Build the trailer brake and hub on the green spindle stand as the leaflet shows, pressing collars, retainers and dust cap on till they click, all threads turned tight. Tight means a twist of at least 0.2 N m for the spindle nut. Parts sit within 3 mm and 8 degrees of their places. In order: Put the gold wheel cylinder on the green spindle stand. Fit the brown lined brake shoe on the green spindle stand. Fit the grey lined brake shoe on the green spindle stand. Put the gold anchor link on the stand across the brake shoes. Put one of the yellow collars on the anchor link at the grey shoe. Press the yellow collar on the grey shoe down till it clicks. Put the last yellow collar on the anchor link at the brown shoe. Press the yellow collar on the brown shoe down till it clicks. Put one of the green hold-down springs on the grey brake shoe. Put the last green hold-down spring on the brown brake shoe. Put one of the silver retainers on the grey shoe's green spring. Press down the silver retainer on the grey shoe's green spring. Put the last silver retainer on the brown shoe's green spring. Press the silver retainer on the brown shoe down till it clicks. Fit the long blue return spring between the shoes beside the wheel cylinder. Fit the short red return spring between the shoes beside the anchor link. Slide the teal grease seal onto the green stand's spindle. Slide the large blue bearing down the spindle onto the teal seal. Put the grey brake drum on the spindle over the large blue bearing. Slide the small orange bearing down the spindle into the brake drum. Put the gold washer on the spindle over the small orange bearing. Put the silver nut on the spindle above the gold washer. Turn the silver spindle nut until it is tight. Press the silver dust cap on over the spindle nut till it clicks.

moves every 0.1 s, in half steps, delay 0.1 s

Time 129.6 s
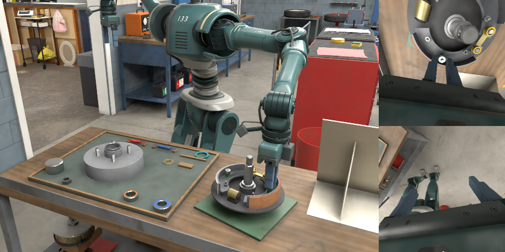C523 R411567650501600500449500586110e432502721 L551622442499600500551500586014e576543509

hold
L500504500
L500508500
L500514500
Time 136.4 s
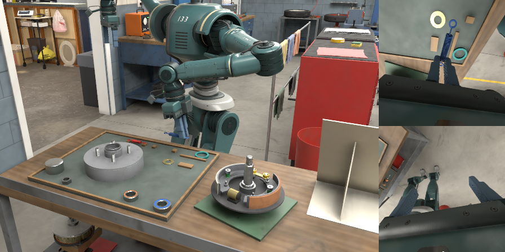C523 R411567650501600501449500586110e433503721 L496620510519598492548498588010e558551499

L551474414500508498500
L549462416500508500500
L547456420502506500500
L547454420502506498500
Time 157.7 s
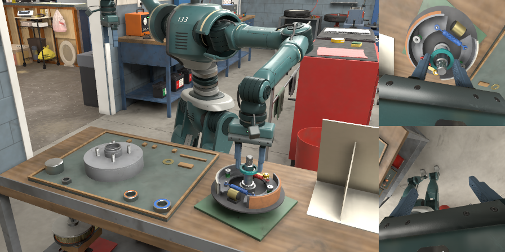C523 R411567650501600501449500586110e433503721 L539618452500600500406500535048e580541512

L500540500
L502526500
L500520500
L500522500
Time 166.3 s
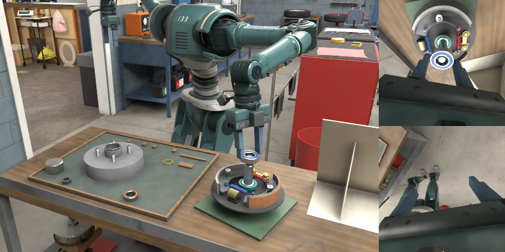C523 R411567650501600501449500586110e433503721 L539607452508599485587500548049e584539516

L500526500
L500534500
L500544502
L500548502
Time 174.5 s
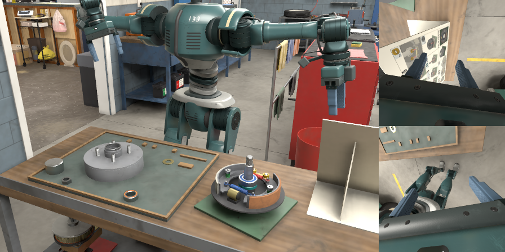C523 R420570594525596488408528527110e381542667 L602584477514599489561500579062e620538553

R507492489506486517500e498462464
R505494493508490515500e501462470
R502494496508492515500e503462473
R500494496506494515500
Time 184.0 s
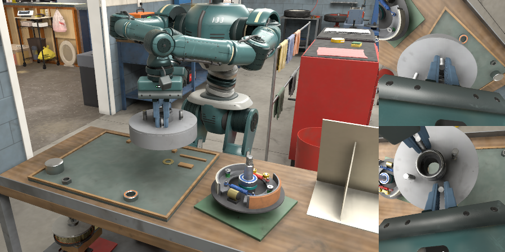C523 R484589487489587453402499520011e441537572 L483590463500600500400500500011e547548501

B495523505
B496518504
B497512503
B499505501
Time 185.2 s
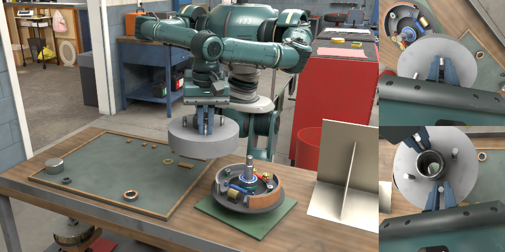C523 R511589476491587452401499516011e465537558 L511590451500600500400500496011e574548492

B495534508
B495533508
B496530507
B496526506
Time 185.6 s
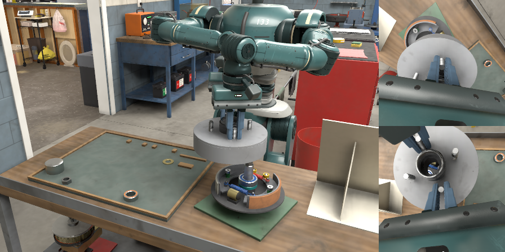C523 R528589468492587452401499514011e480537550 L529590444500600500400500494011e591548486

B497521505
B498515503
B499509502
hold
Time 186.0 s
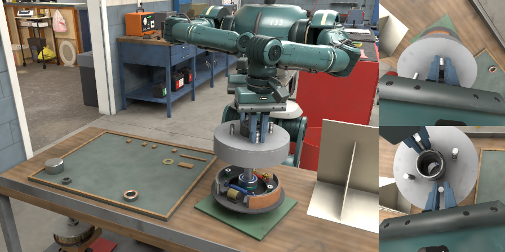C523 R540589464493587452401499512011e490537545 L541590440500600500400500492011e601548483

hold
hold
hold
hold
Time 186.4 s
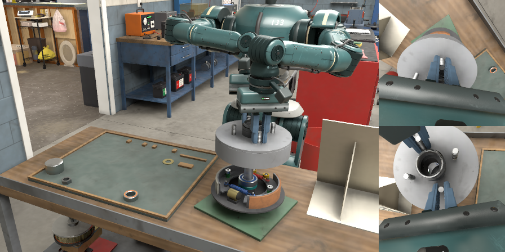C523 R540589464493587452401499512011e491537545 L541590440500600500400500492011e602548483

R500498504496502500500 L495496507498502500500
R497508506496504500500 L489508507498506502500
R497522506 L491520509
R500528504 L497528506
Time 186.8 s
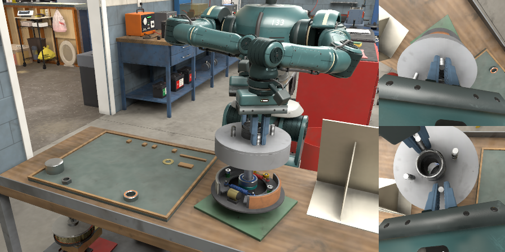C523 R540591464492587451401499514011e491538545 L540592440500600500400500494011e602549483

R502538504 L499536506
R502542504 L499542506
R502538504 L499536508
R502526504 L499526508
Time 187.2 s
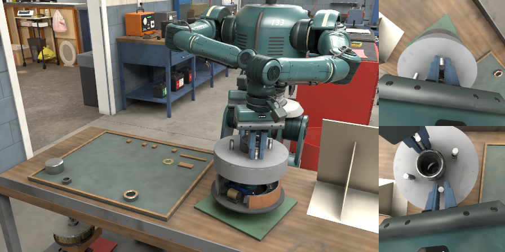C523 R539601464492587451401499514011e491544544 L540602440499600500400499495011e602554483

R502508504 L497508508
R502494504 L497494508
L497486508498500500500
hold
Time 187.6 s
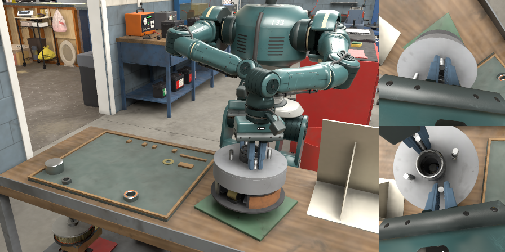C523 R539607464492587451401499514011e491546544 L540608440499600500400499495011e602557483

hold
R500496504 L497496506
R500504504 L495504509502500500500
R500510504 L497510508
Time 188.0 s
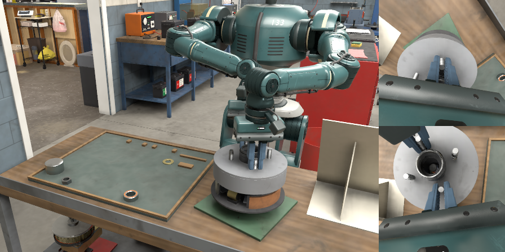C523 R539607464492587451401499514011e491547544 L540608440500600499400500494011e602557483

R502512504498500500500 L497512506
R502512504 L499512508
R502512504 L499512508
R502512502 L499510506
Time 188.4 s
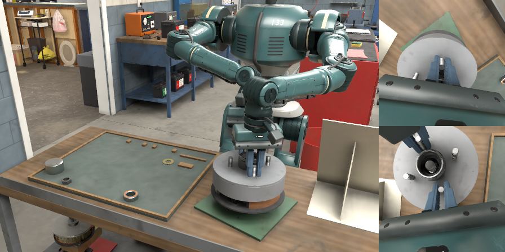C523 R539613464492587452401499515011e491549544 L540614440500600500400500494011e601559484

R502512502 L499510506
R502508504 L497508508
R502504504 L497504508
R502496504 L499496508
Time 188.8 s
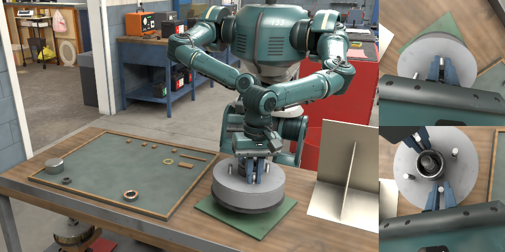C523 R539618464492587452401499515011e492552544 L540619440500600500400500494011e601561485

R502494504 L499494508
hold
R502494502
R502502500500500500512 L499504506500502500511
hold
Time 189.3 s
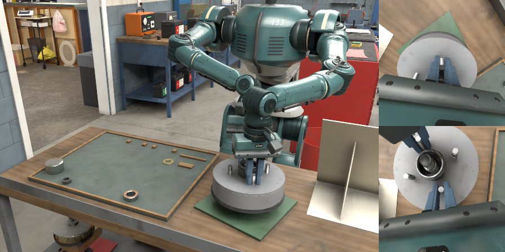C523 R539618464492587451401499515011e492553544 L540619440500600500400500494011e601561485

L500504504
hold
R498502504 L500500500
R498484504 L500474502
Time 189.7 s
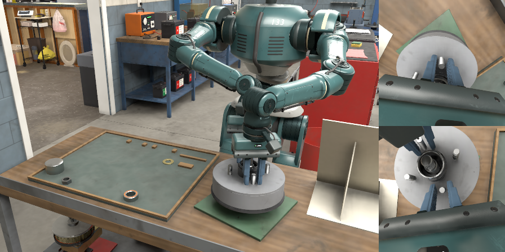C523 R539618464492587451401499515023e493553544 L539619440500600500400500495022e600562485

R500464502 L502448504
R500450502 L518440516
R500448502 L536442532
R500468500 L554446548
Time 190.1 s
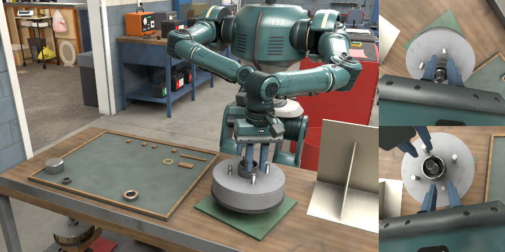C523 R539610464492587451401499515023e492549544 L542609443500600500400500495022e604559483

R500490500 L563450561
L568454567
R500496500 L570454569
R500484500 L570456569e583480505
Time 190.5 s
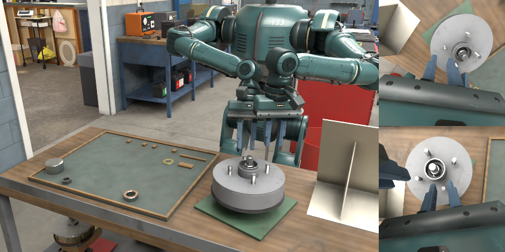C523 R539607464492587451401499515023e491547544 L556598456499600499400499495022e624557481

R500474500 L570456567e582474509
R500480500 L570454567e580464513
L568454569e576464518
L568454569e567472521
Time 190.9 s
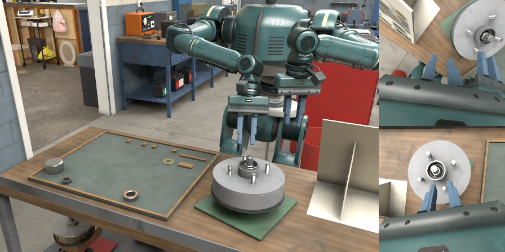C523 R539603464492587451401499515023e491545544 L571588471499600499400499495022e642552483

L568454567e569480524
L570456567e565478527
L568454567e562482529
L568454567e558484534
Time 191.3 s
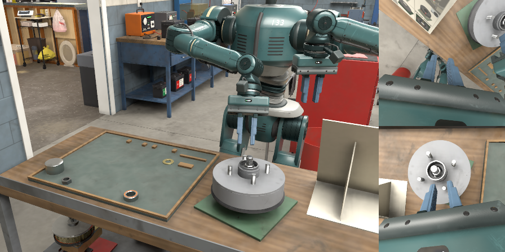C523 R539603464492587451401499515023e491545544 L587578486500600499400500495022e657546488

L563460561
L548478547
L530496531
L514502515
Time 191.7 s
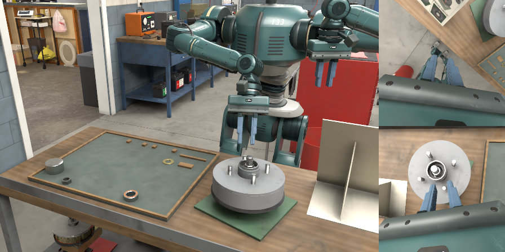C523 R539603464492587451401499515023e491545544 L599572497500600499400500495022e669543495

R500500500 L504500504
hold
hold
hold
B500497506
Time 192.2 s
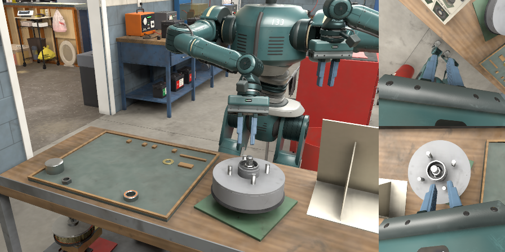C523 R539603464492587451401499515023e491545544 L600572499500600500400500495022e671543497

B499494517
B498490530
B497486542
B496482552
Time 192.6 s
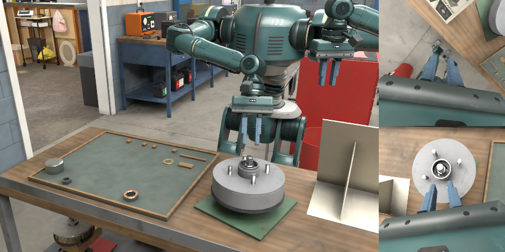C523 R544603464494587451400499510023e492545541 L603572501500600500400500490022e673543503

B496479560
B496476567
B496475571
B496474574
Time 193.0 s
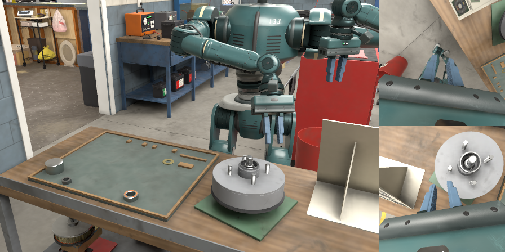C523 R561603466503587451400499492023e496545532 L613572513500600500404500472022e682543527

B496474575
B496475574
B497476571
R500500500500498498500 B497478565
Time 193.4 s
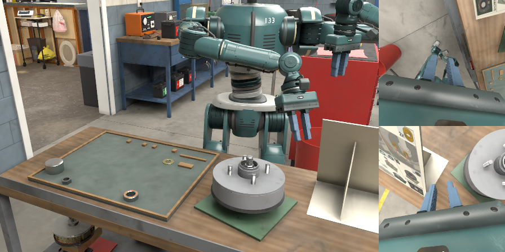C523 R582603472514587453405499469023e504545522 L621572530500600500413500451022e686543560

B497480557
B497483549
B497487539
B498491527
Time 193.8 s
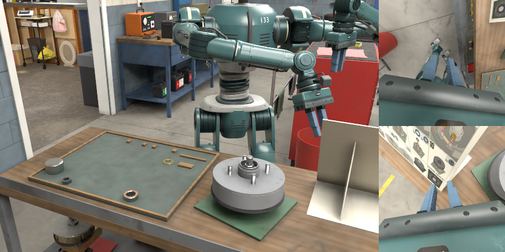C523 R598603480524587456412500452023e511545515 L626572544500600500423500436022e683543585

B499495514
hold
hold
hold
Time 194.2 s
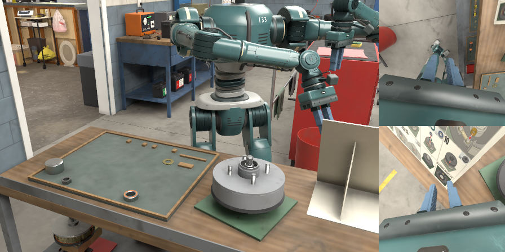C523 R602603483526587458415500447023e513545513 L626572548500600500427500432022e682543592

hold
R500500500
hold
hold
R484488498502512500532
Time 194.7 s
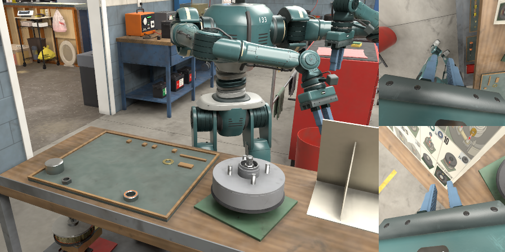C523 R602603483526587458415500447023e513545513 L627572548500600500426500432022e682543592

R463478492504524500500
R436486487508542497500
R416504485510556497500
R408512484510562497500
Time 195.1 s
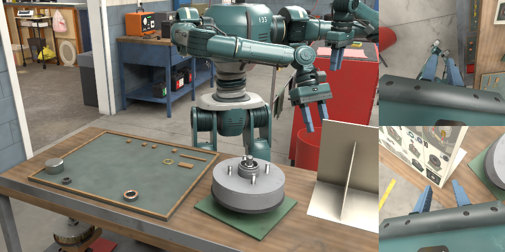C523 R591601481517588456405503469048e509543512 L627572548500600500426500432022e682543592

R408514484510564497500
R406514485512564497500
R406512487512564497500
R408512486510564497500
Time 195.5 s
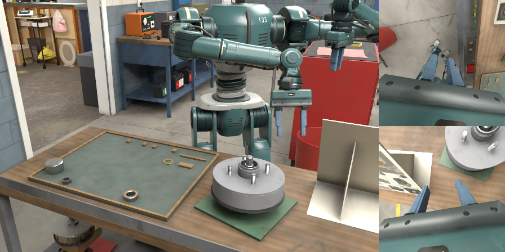C523 R571603477498591459402506518055e499543511 L627572548500600500426500432022e682543592

R408512486510564497500
R408512488512564497500
R408512490512564497500
R408512488510564497500
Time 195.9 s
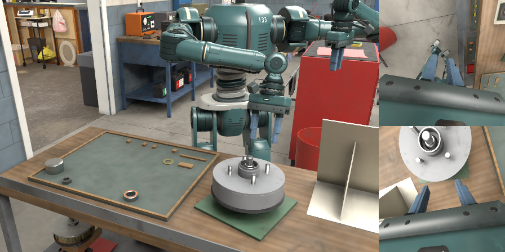C523 R550606475484594471422506563055e488545511 L627572548500600500426500432022e682543592

R410512488510562497500
R410512490510562497500
R410512490510564497500
R412512488503564494500
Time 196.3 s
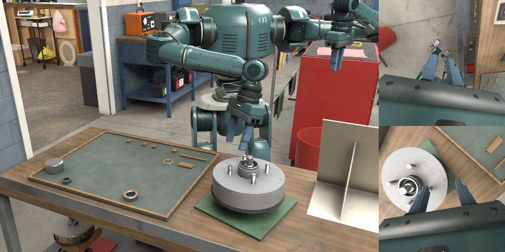C523 R530609472476596488461502592055e477547512 L627572548500600500426500432022e682543592

R414510486497564492500
R416510487495562491500
R414510486493562491500
R414512486493564493500
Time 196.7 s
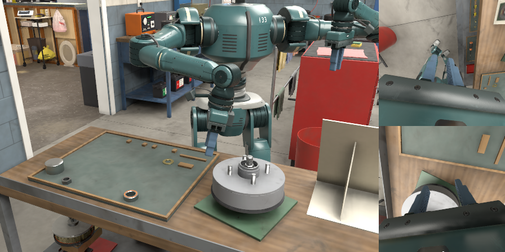C523 R511611469480598498509504600055e465550516 L627572548500600500426500432022e682543592

R416510485495564493500
R414510484495562491500
R414512484495562491500
R416512485495564493500
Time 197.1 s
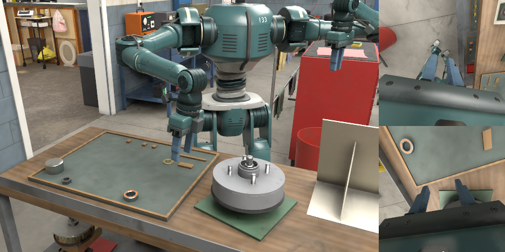C523 R492613466486599502555506583055e453551522 L627572548500600500426500432022e682543592

R416510485493564493500
R416510483493562491500
R416512483495562491500
R424520484495564493500
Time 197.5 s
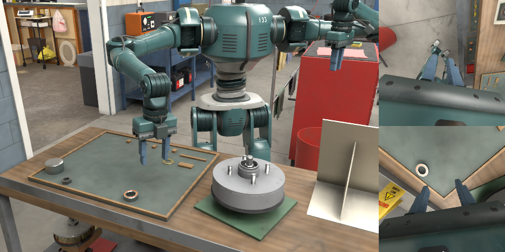C523 R474616462494600503588504547055e445553528 L627572548500600500426500432022e682543592

R436530487493560493500
R449554490495540494500
R459572491498520498500
R477572495
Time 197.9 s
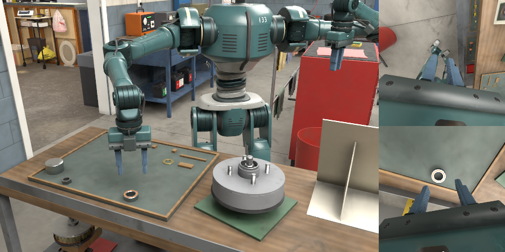C523 R460625460500600501599500511055e441556531 L627572548500600500426500432022e682543592

R492556499
R500530500
hold
hold
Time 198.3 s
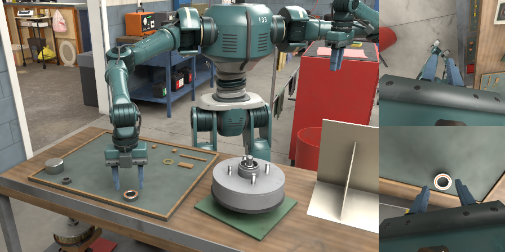C523 R459635459500600500599500510055e444561530 L627572548500600500426500432022e682543592

hold
R502506500500490500500
R502512500500478500500
R502516502498476500500
R502518500498482500500
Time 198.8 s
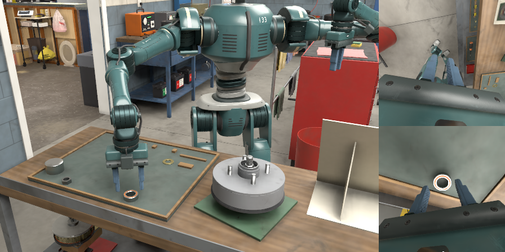C523 R459637459500600500598500518055e444561530 L627572548500600500426500432022e682543592

R502520500500490500500
R502520500
R500512500
hold
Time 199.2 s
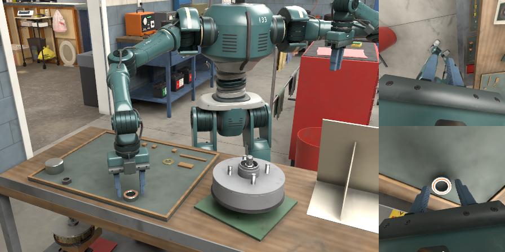C523 R459641459500600500596500527055e445563530 L627572548500600500426500432022e682543592

hold
R500500500500500500460
R500500500500500500460
R500500500500500500460
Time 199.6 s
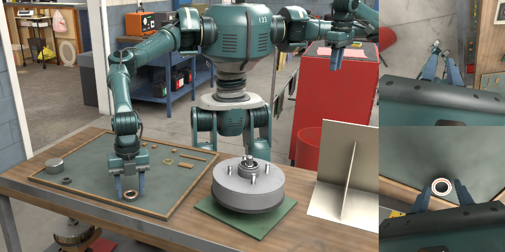C523 R459641459500600500596500527047e445563530 L627572548500600500426500432022e682543592

R500500500500500500460
R502496500500500500490
R516476498500500500490
R534454496500500500490
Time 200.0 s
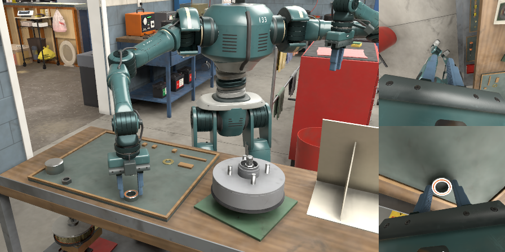C523 R460641459500600500596500527042e445563530 L626572548500600500426500432022e682543592

R562446495
R588448492500498500500
R600450491e531478470
R600450491502498500500
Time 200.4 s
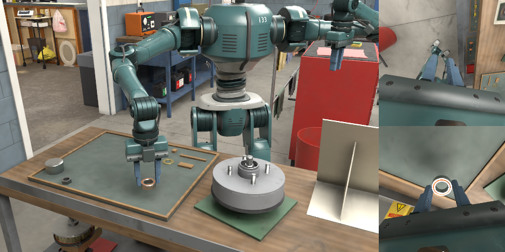C523 R475629458500600499596500528042e446560528 L626572548500600500426500432022e682543592

R598450491502498498500
R600450491502496498500
R600450491
R598450491500498500500
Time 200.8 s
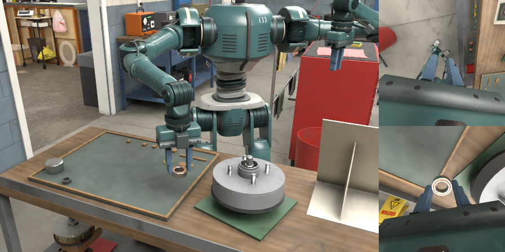C523 R497618456500600500596500530042e456555521 L626572548500600500426500432022e682543592

R598448491500498500500
R598448491500498500500
R598450491500498500500
R598450491500498500500
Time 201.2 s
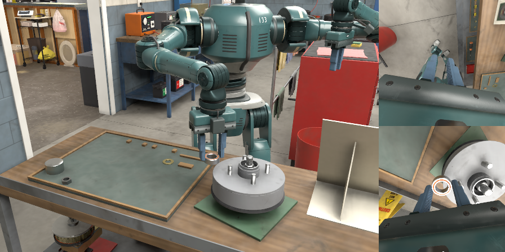C523 R518607454500600500595500531042e470551514 L627572548500600500426500432022e682543592

R598452491500498500500
R592460492500496500500
R564492495
R532524496
